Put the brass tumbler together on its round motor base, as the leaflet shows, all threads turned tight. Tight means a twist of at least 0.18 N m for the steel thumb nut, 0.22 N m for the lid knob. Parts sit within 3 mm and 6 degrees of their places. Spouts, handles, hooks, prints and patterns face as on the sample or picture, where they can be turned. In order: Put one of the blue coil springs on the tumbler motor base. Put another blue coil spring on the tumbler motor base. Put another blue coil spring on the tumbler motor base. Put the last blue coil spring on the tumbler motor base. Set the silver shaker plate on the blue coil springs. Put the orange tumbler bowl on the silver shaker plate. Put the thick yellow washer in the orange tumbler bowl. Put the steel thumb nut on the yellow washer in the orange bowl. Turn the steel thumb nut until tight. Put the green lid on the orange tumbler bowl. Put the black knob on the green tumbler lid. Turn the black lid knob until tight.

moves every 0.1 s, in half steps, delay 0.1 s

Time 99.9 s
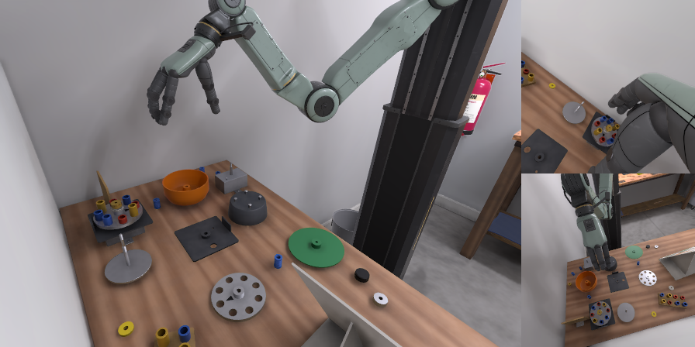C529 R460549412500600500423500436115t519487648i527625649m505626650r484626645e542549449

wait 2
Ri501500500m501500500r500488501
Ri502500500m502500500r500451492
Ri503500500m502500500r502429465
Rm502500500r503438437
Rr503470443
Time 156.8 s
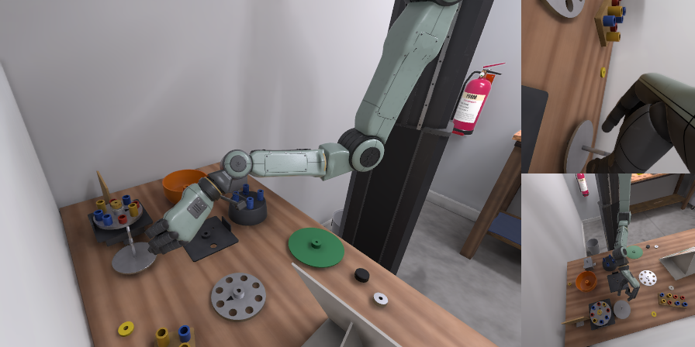C529 R442618377422562508490500400033t520516649i520585651m508553589r487548580e570575424

R500492498t500494500i499518499
R498488498500502500500t500490500i500513500
R496484499t500489500i500511500
R495482497500502500500t500488500i500511500
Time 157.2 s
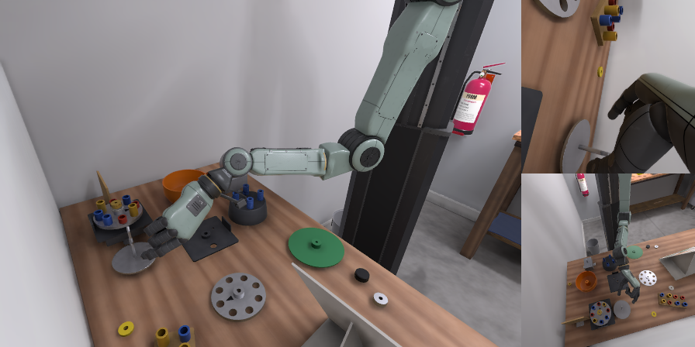C529 R442615377422562509489500401050t519509649i519604650m508553589r487548580e570575424

R497478496500504500500t500488500i500511500
R497474496500504500500t500488500i500511500
R495470495500504500500t500489499i500510499
R495468495500504500500t500491498i500508498
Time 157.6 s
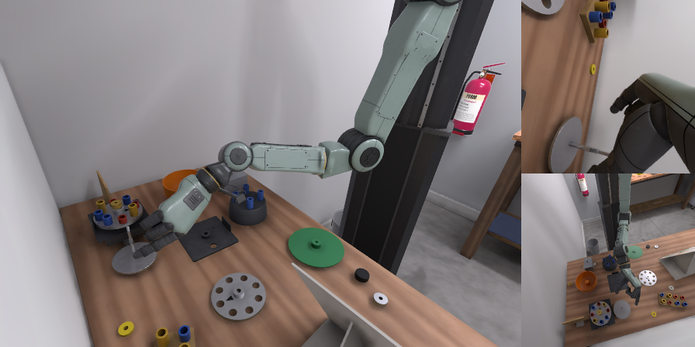C529 R441610376422562511487500401073t519494649i519619650m508553589r487548580e569574424

R495470497500504500500t500495499
R495474497500504500500
R495476497500504502500t500499500
R496480499
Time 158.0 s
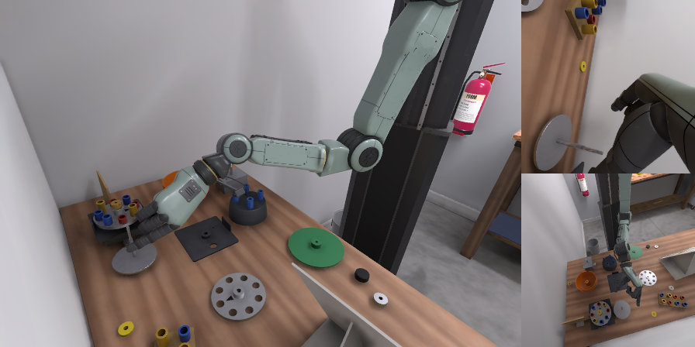C529 R440603375422561513483500401081t519487647i519622649m508553589r487548580e568574423

R498484498500502500500
R498488498
R500492498
R500496498
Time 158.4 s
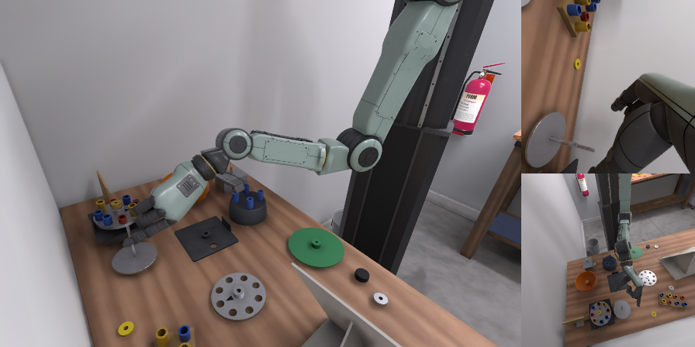C529 R439601375422561514482500402081t519487647i519622649m508553589r487548580e567574422

hold
hold
R502500500
R513498496499500494500
R527498491498500486500
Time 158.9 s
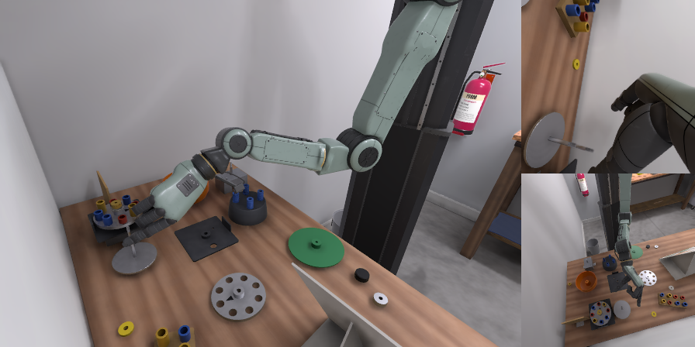C529 R440600375423562514482500402081t519487647i519622649m508553589r487548580e567574422

R546496486496498478500
R564496481495498470500
R569496478494498466500
R571496478494498464500
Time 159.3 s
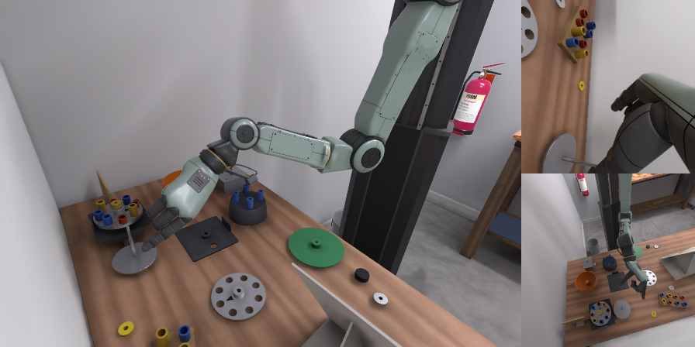C529 R454600371437577510484500401081t519487647i519622649m508553589r487548580e569574422

R571496478494496464500
R571498478494496463500
R571498478494498463500
R569498478496498464500
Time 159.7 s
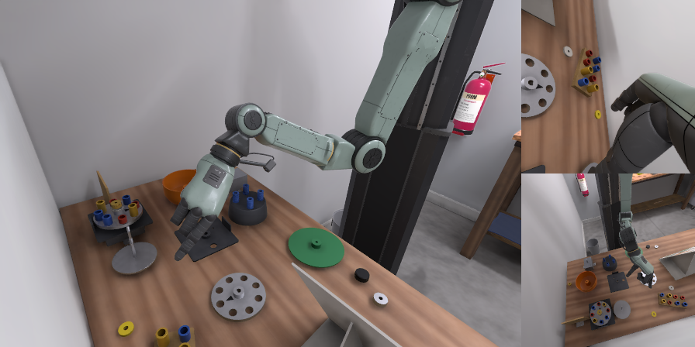C529 R468600366457590506486500401081t519487647i519622649m508553589r487548580e569574422

R569498476496496464500
R571498476494496463500
R571498476496498462500
R569498476496498464500
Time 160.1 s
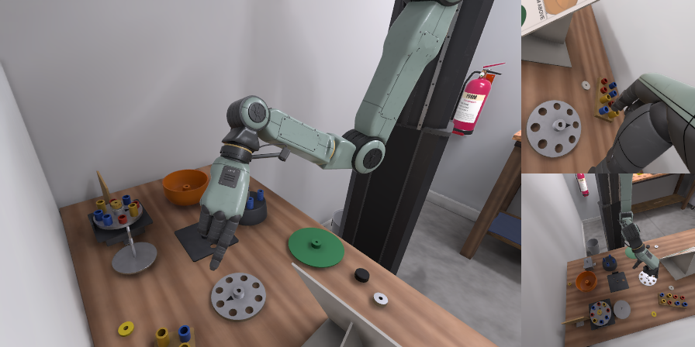C529 R485600361482598502488500401081t519487647i519622649m508553589r487548580e569574421

R569500476496496464500
R565500479496496464500
R550500484495498472500
R533500488497498482500
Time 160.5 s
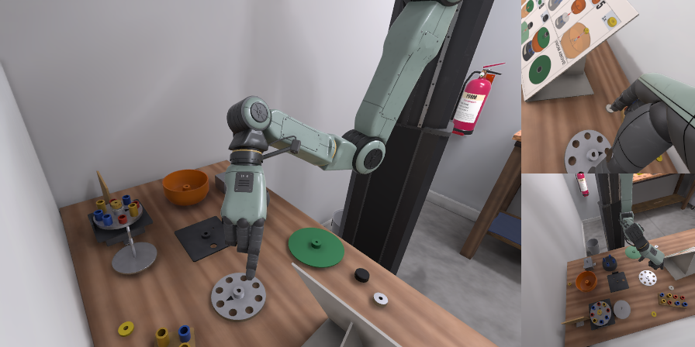C529 R501600356508600499490500401081t519487647i519622649m508553589r487548580e568574419

R517500495
R506500499499500496500
hold
hold
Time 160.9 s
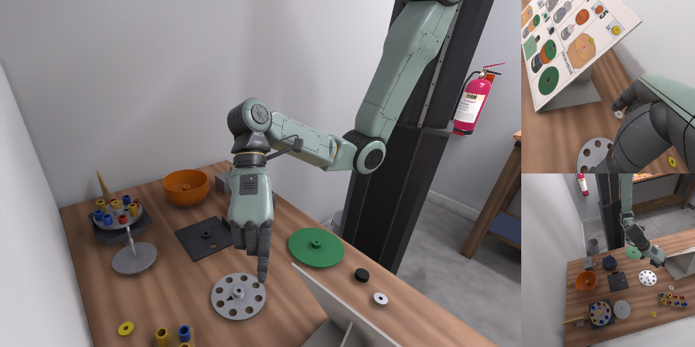C529 R505600355514599498490500400081t519487647i519622649m508553589r487548580e568574419

R486504502501502506500
R469508507502504514500
R450516515504508522500
R433522521503510530500
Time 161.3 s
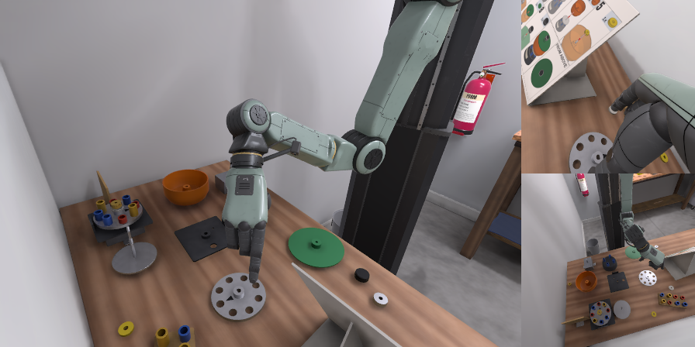C529 R500601356507600499488500401081t519487647i519622649m508553589r487548580e568574419

R425524525504512534500
R421524523506512536500
R420526521508512537500
R420526521508512537500
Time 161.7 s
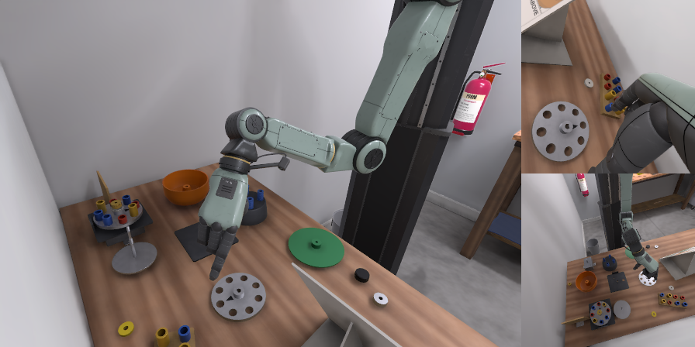C529 R482607361482598504480500402081t519487647i519622649m508553589r487548580e569574421

R423528523510512537500
R423528523510512537500
R422528521510512537500
R420528521510512537500
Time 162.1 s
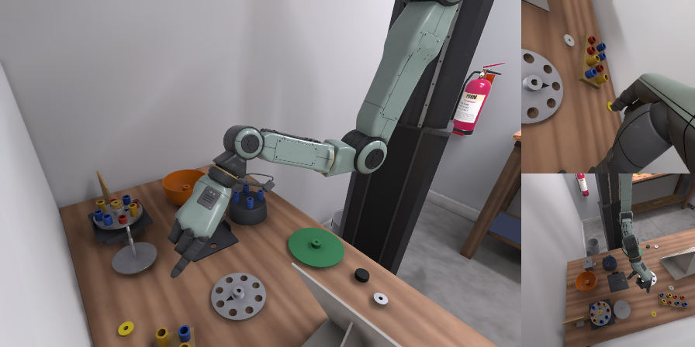C529 R463613367458590513471500404081t519487647i519622649m508553589r487548580e570574421

R420528521512512536500
R420528519512512535500
R420528519514510534500
R424528519514510532500
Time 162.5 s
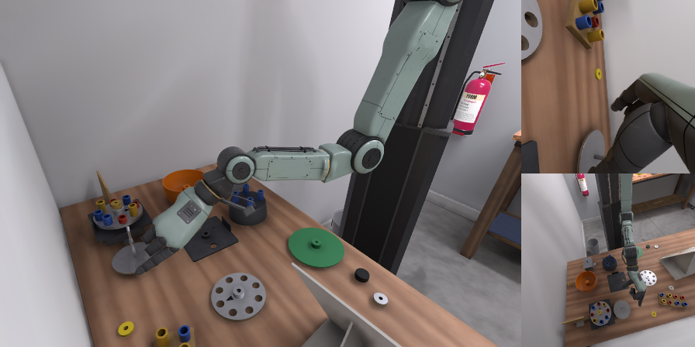C529 R442619373437573527461500408081t519487647i519622649m508553589r487548580e566573419

R443522514511508527500
R465512508507504517500
R484504503504502510500
R496500501
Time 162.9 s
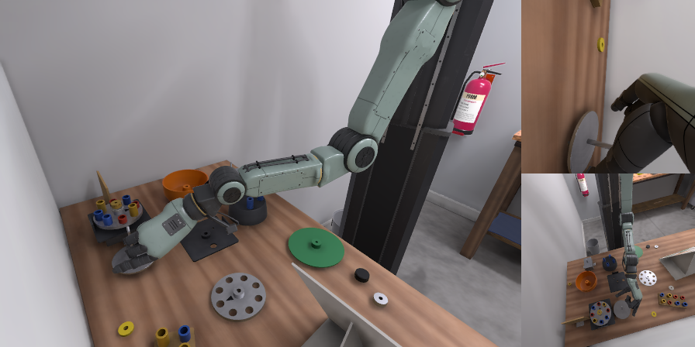C529 R432622375429562534457500410081t519487647i519622649m508553589r487548580e562572417

hold
hold
R492510503
R487522506
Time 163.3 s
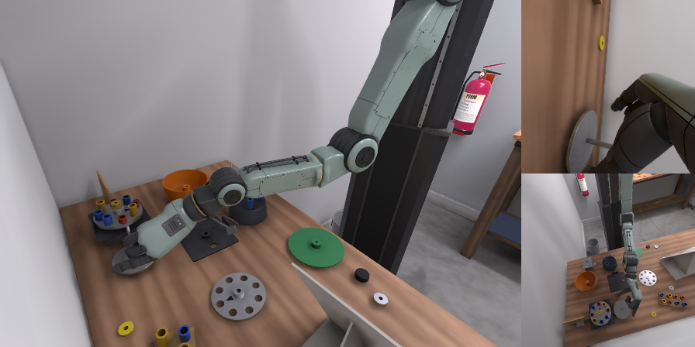C529 R432623375429561534457500410081t519487647i519622649m508553589r487548580e561572417

R481532507
R477536508
R481530507
R491520506
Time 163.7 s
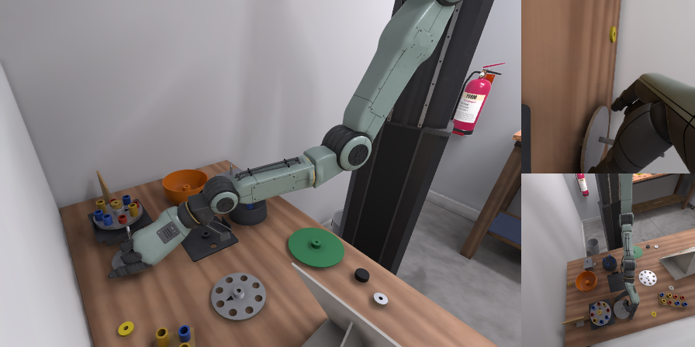C529 R428629377429562534457500410081t519487647i519622649m508553589r487548580e557570416

R496508503
hold
hold
Rt500502501i500498501
Rt500505501i500494501
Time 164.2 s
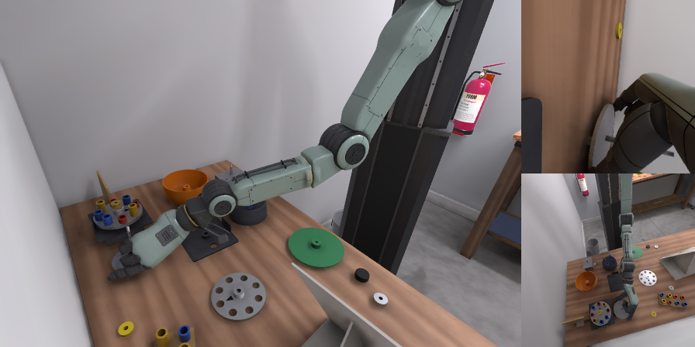C529 R427631377429561534457500410081t519487647i519622649m508553589r487548580e555569416

hold
Rt500505501i500496500
Ri500497500
Rt500498500i500497500
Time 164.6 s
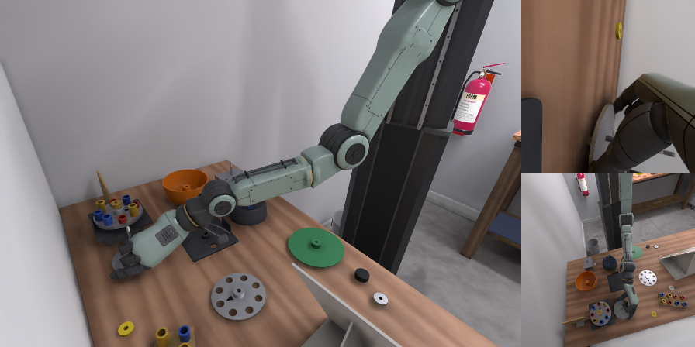C529 R427631377429561534457500410073t519492648i519616650m508553589r487548580e555569416

Rt500498500i500499500
Rt500507502i500492501m500500498r500501498
Rt500517503i501483502m500500496r500500496
Rt500524504i501476501
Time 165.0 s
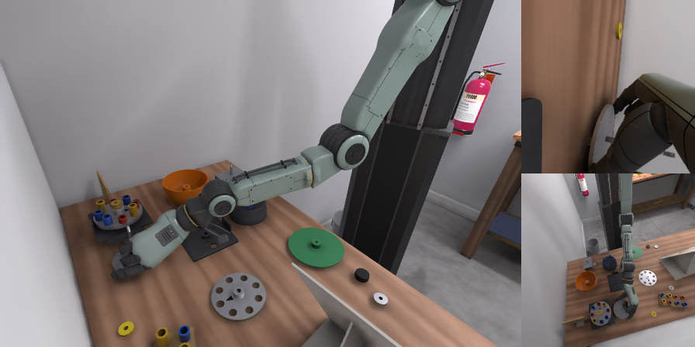C529 R427631377429562534457500410071t520492649i519613650m508553588r487549579e555569416

Rm500500496r500500496
Rt500522503i502476501m500500496r500500497
Rm500500496r500500497
Rm500500496r500501497
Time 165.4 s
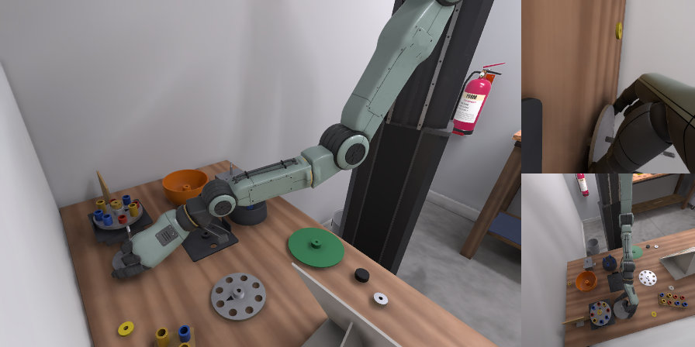C529 R427631377429561534457500410069t520494649i519612651m508553583r487548574e555569416

Rm500500496r500501497
R500498500
R500486500m500500497r500501497
R502468500
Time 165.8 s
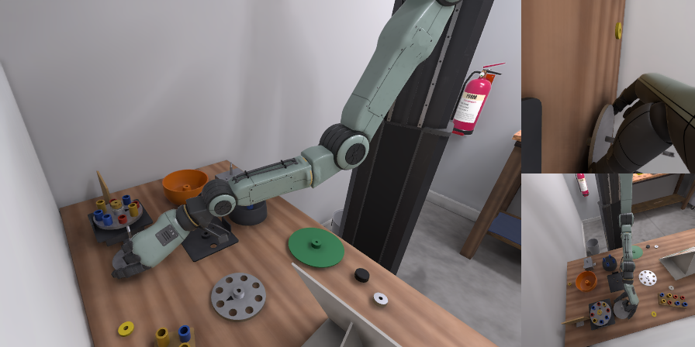C529 R427630377429562534457500410069t520494650i520612651m508553578r487550570e556569416

R505440503t499522503m500501498r500501498
R509422507t501514500i500488499m500501498r500501498
R507404507500504500500t501521495i501483495r500502499
R510402509500508500500t501518494
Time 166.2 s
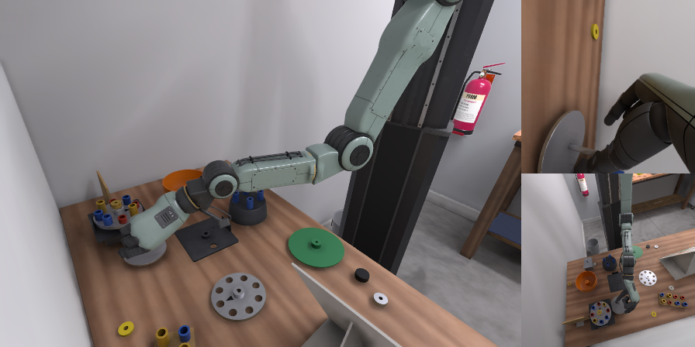C529 R428613379429562534456500410028t520521652i521584650m508554576r487551568e560571418

R507436505500508500500t501514495i501488496
Rt501520494i502481495
hold
R500500500500500500500t500511497i501489498
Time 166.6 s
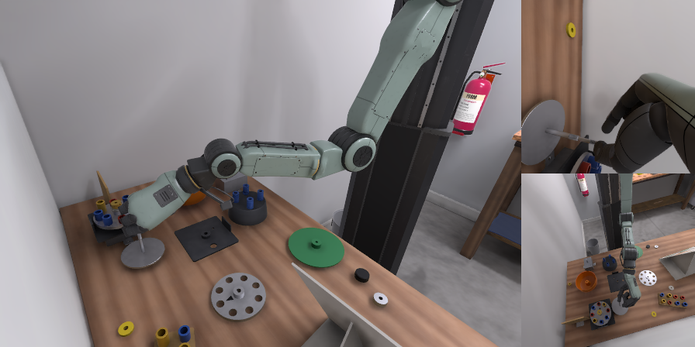C529 R430605379430562537453500412000t521541646i523565645m508554575r487552568e561571418

Rt500503500i500498501
Rt499495502i499504503m500501498r499501497
Rt499490504i498513505m500499514r500496512
Rt498494503i498509504
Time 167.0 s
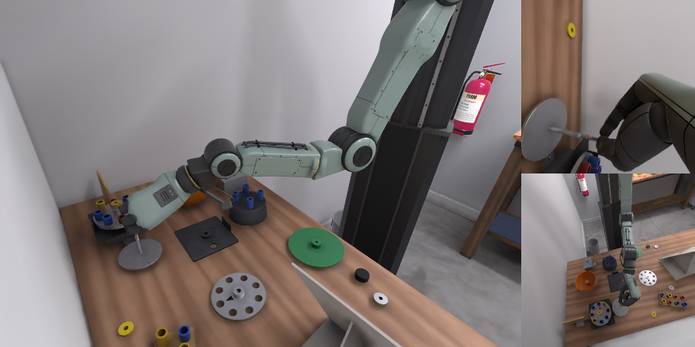C529 R430605379430562536454500411000t521543646i523563647m508554575r486553566e561571418

Rt499500502i499503502
Rt500505501i500498501
Rt500505500i500496500
Rt500505500i500496500
